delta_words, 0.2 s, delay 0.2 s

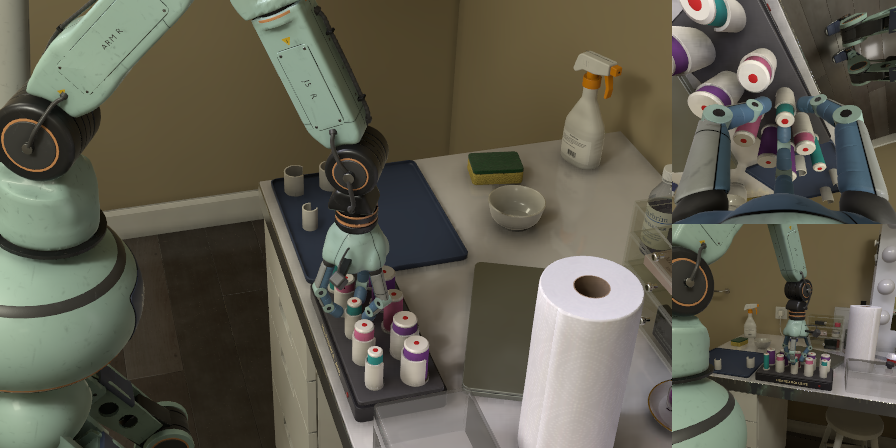R 26 1010 1199, 0 100 0, -69 0 72, 33, tips 0 -25 146, 22 13 147, -21 12 147. Base. Camera 1101, 0 58 81, 100 0 0

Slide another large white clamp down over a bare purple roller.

R left 14 up 54 away 59 cw 1 open 18t500491500i508504500m491505500 B500500500
